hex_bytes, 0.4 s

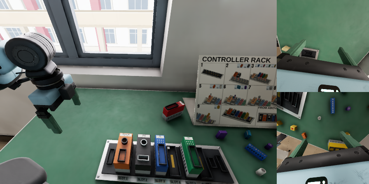R 418 309 106, -1 100 -1, 80 1 60, 110. L -231 294 268, 1 100 0, 7 0 100, 110. Base. Camera 436, 0 60 80, 100 0 0

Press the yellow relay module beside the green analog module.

511A687CC7FC80AB83000800800800800800800011800800800
